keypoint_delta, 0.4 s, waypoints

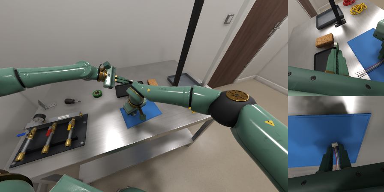R -62 463 333, -18 96 21, -79 -1 -62, 15. L -102 333 458, 82 49 28, -3 54 -84, 2. Camera 1282, 0 70 71, 100 0 0

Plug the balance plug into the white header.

R506489503491500496500499506 L500500500500498504499503496
